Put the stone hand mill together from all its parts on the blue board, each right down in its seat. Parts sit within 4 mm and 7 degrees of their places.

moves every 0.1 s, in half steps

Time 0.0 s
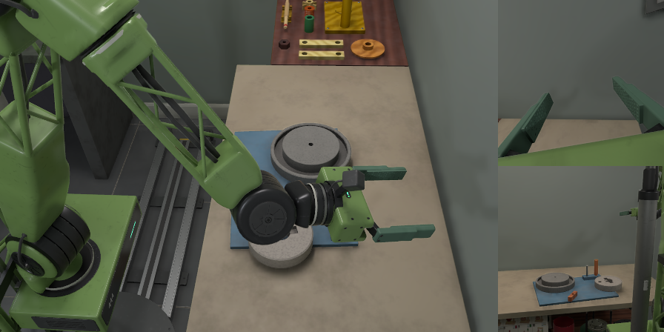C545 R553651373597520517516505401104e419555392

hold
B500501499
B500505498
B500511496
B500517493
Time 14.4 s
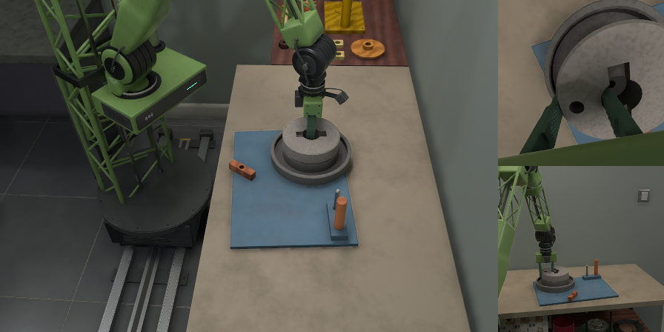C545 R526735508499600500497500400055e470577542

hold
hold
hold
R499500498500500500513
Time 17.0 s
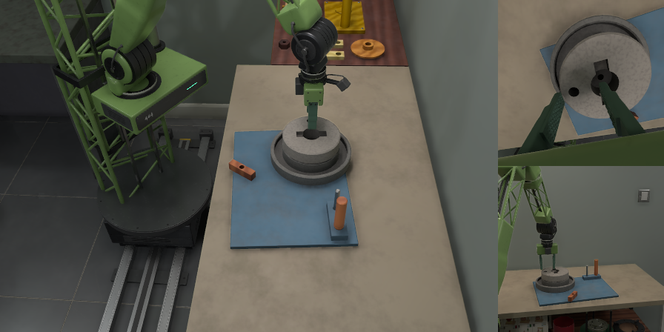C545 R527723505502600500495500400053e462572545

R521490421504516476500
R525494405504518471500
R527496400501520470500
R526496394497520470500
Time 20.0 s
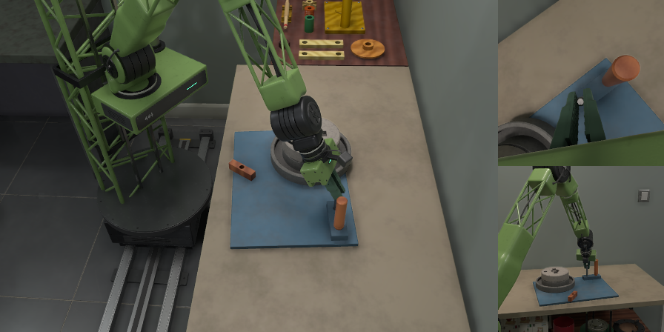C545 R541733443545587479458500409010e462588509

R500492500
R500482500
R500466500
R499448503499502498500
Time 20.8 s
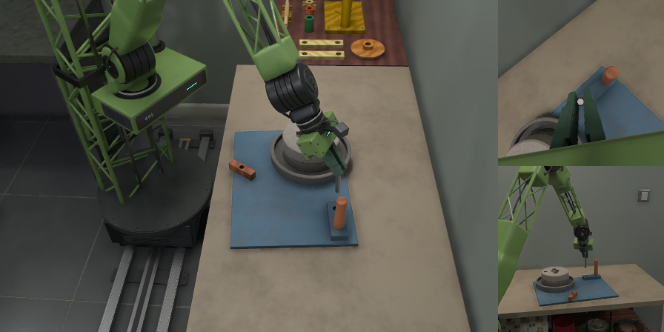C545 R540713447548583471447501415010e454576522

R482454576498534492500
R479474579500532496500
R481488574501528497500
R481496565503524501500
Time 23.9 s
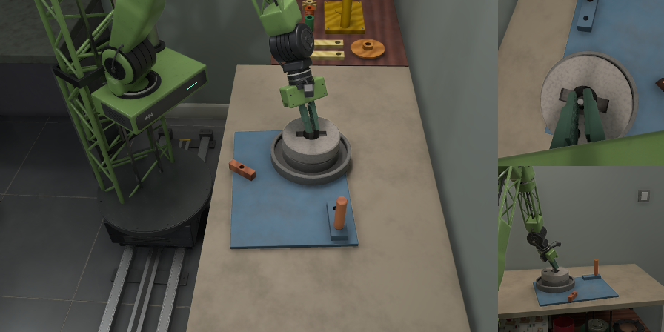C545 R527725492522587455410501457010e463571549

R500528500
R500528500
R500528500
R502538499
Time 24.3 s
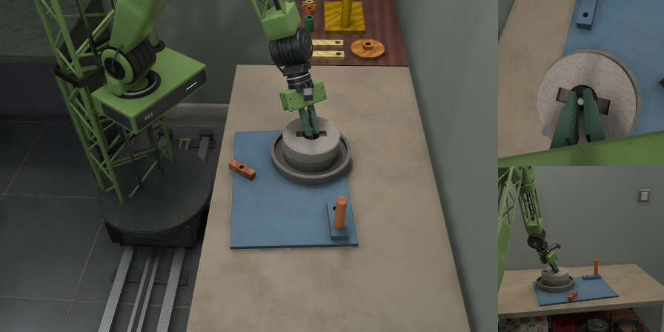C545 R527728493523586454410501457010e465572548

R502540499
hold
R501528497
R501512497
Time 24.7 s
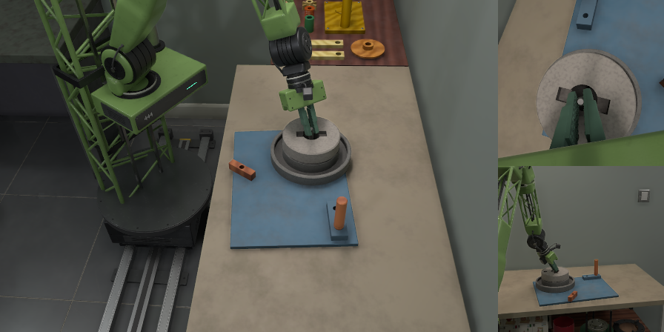C545 R527728493523586454410501457010e465572548

R501506497
hold
hold
R500500500500500500500
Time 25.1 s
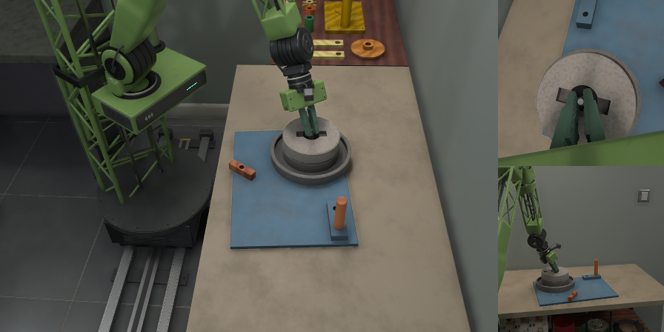C545 R527728492522586455410501457010e464572548

hold
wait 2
R500500500500500500510
R500500500500500500509
hold
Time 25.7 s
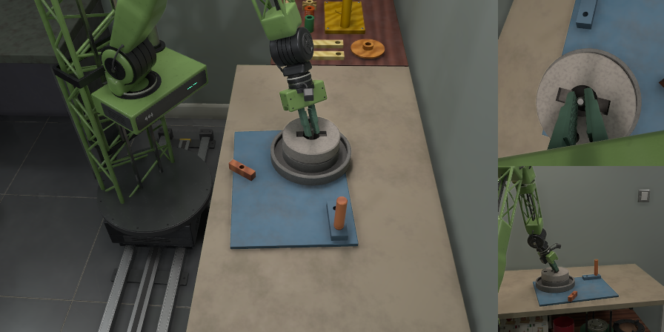C545 R527728492522586455410501457019e464572548

hold
hold
hold
R500488500500500500540
R499472498500502500540
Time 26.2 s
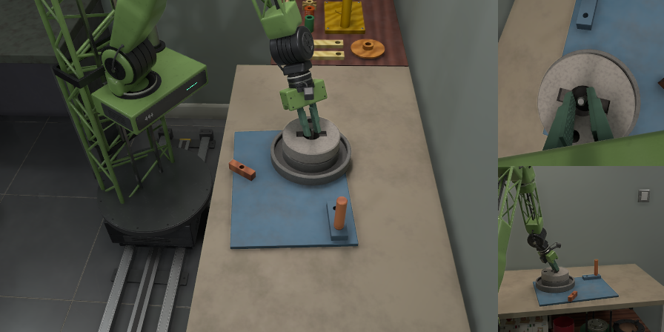C545 R527726492522586455410501457025e463571549

R487452495500510496540
R471442490500520491540
R448452485500528491540
R435472481502534495540
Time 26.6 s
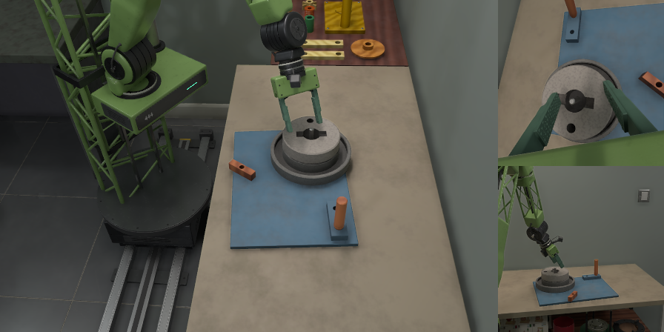C545 R519715490519585452404506473080e453565552

R429488479503536496500
R428494480503538496500
R430498481503538496500
R431500483503538496500
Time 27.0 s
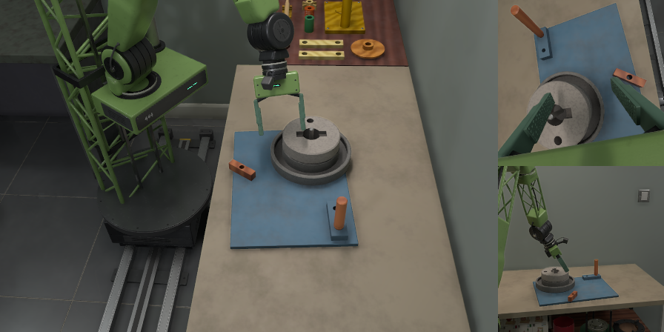C545 R504714486508586450400510501098e447563552

R432504484504536498500
R434508483504536498500
R437516484504538498500
R437524486503538501500
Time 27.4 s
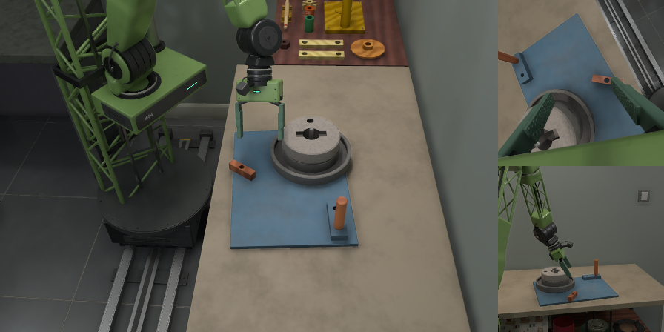C545 R490716482496587452405511529098e443562549

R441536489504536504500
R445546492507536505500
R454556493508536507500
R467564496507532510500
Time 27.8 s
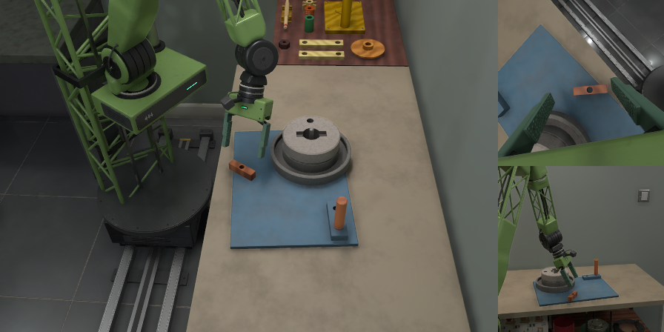C545 R479727481480589459415505553098e449567541

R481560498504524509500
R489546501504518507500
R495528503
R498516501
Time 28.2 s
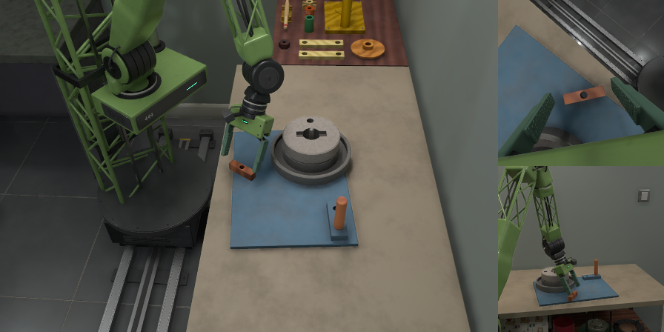C545 R477736481472589464421500562098e458574533

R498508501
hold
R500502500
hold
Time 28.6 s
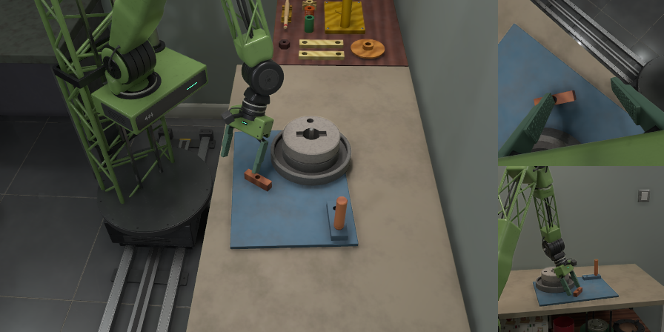C545 R476737481472589464421500562098e458574532

hold
hold
R513494489
R527488478
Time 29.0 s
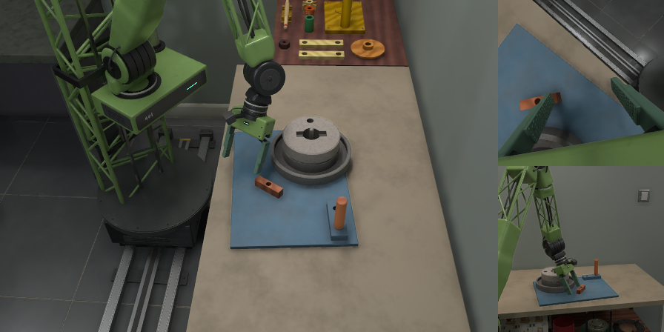C545 R478736479472589464421500562098e459574532

R543484461497502499500
R554484451
R550494453498500501500
R539508465499500503500
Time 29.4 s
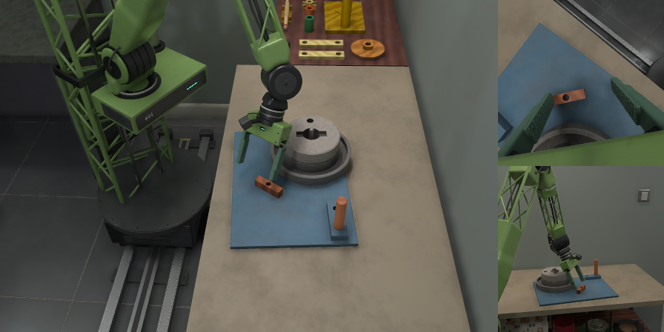C545 R488734470471588463422501563098e461577530

R522514480
R508514494501500502500
R500510500
hold
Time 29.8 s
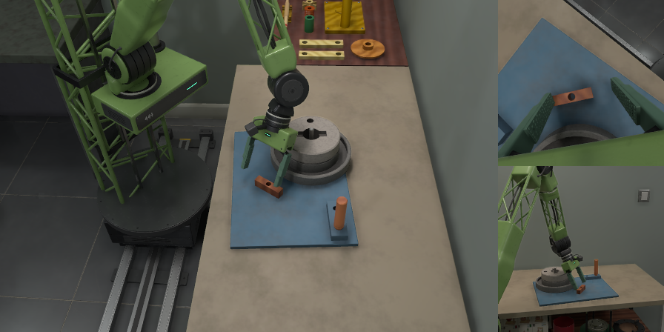C545 R490737468470588464422499563098e465580527

R498502501
hold
hold
hold
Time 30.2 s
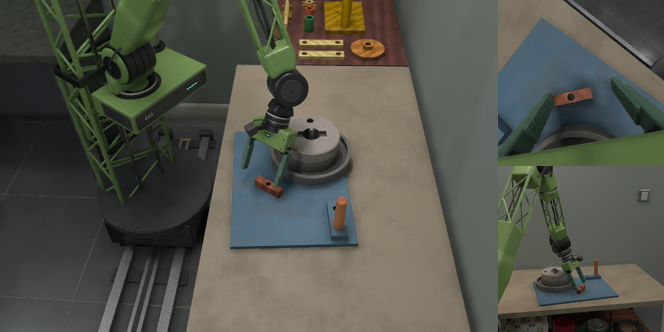C545 R490737468470588464422500563098e465580527

R506492495499500498500
R513484487
R520486481
R523498480
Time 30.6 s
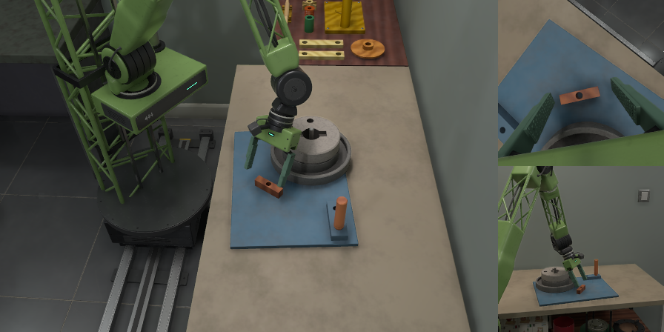C545 R493734465471588463422500563098e464580527

R515508486
R504512496
R500510500
R500506500
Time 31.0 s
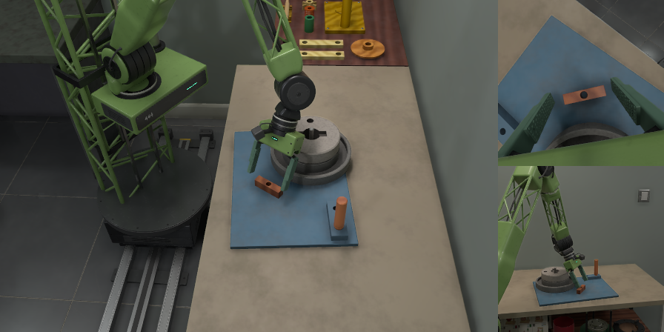C545 R495736464471588463422500563098e466582526

hold
hold
R500514500501500502500
R498526501
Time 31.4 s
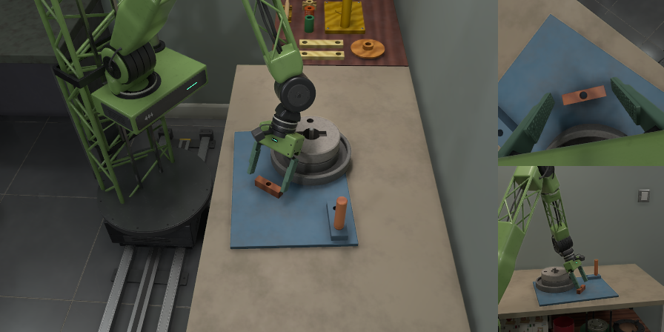C545 R495738464470588464422500563098e467582525

R500532500
R500526500
R500518500
hold
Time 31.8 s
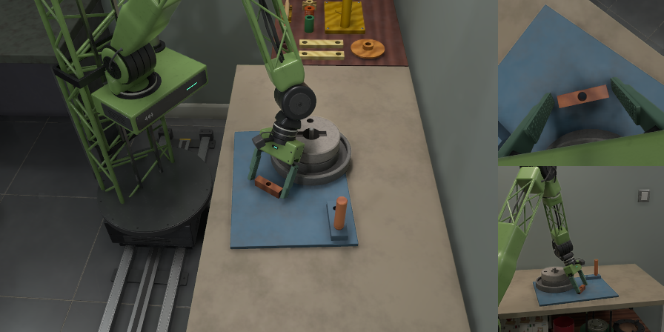C545 R494743464470588464422500563098e471586522

hold
hold
R500500500500500500466
hold
hold
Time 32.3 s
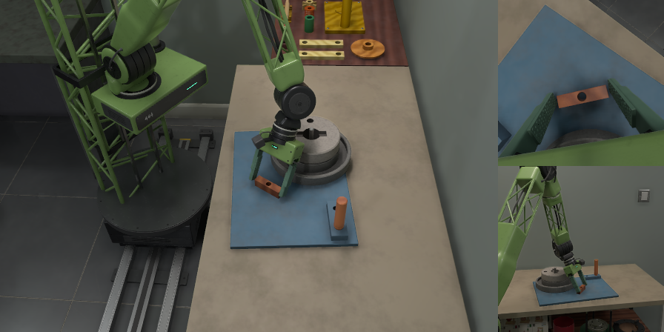C545 R494743464470588464422500563082e470586522

hold
hold
hold
hold
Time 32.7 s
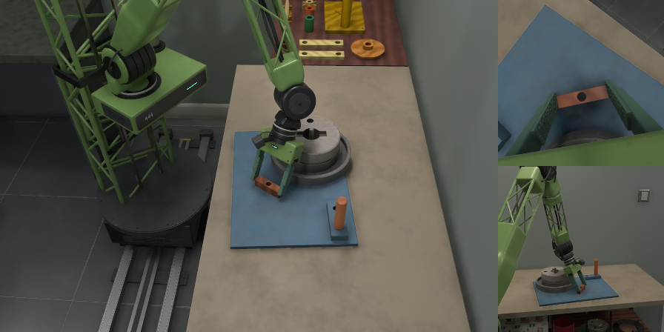C545 R494743464470588464422500563079e470586522

hold
R500498500
R500484500
R503466501499498498500
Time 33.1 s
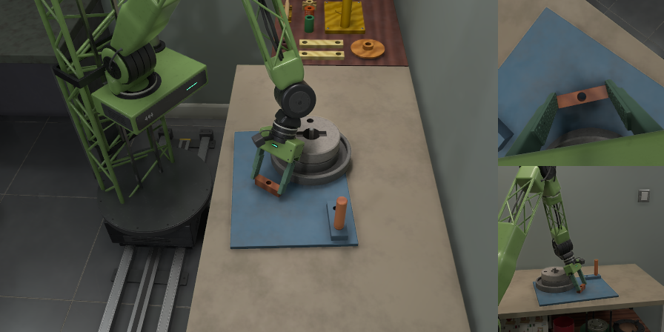C545 R494741464470588463422500563079e470585523

R509438505497490495500
R519416511496482493500
R531410527496474496500
R546418540496468497500
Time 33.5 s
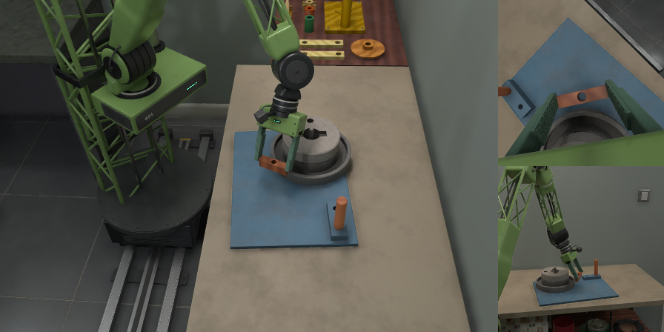C545 R500724468480588457413504550079e460575534

R557434552499464498500
R562448559500464500500
R568464562500464500500
R570472566501464502500
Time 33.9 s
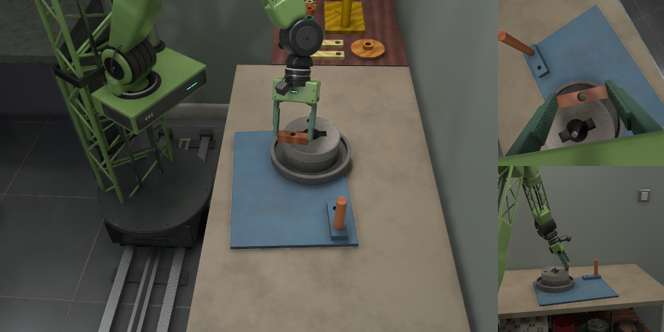C545 R514713481492588453403504524079e456568547

R565478564499466503500
R560488559500470504500
R544502545502478504500
R528514529502486504500
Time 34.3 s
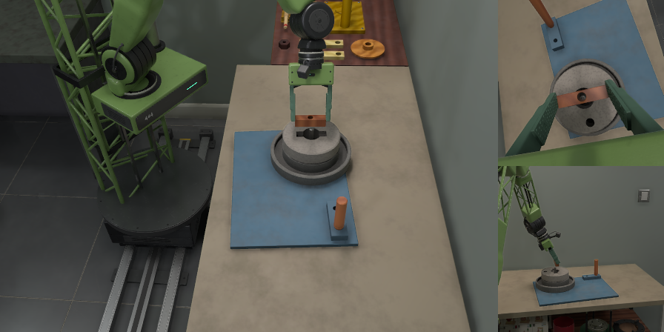C545 R525712493499588452400501505079e459567555

R513518513502492504500
R504514504
R500508500
R499504498
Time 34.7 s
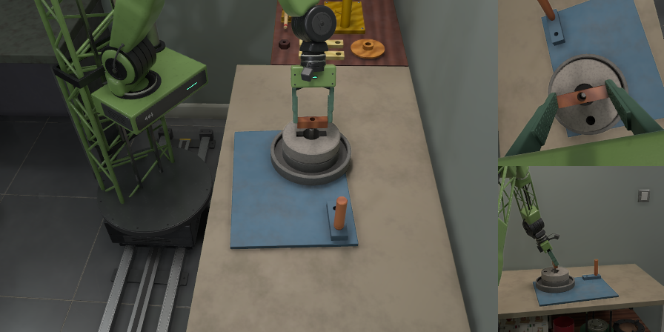C545 R526714494499588453400500503079e461568555

hold
R500500500
hold
hold
R500502500
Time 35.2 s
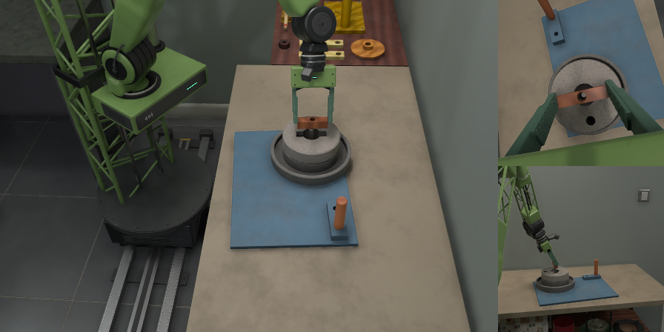C545 R526714494499588453400500503079e461569555

R500506500
R500512500
R500514500501500502500
R500518500
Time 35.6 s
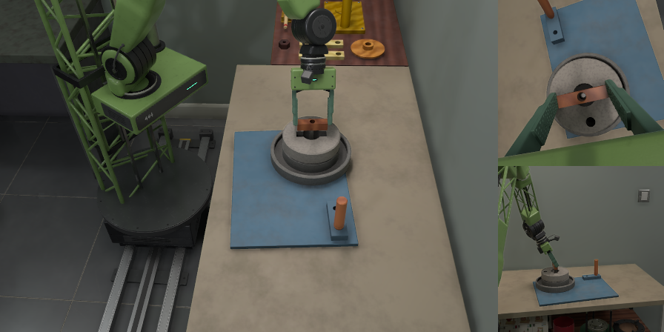C545 R526717494498588453400499503079e463570554

R500522500
R500526500
R500524500
R498524501
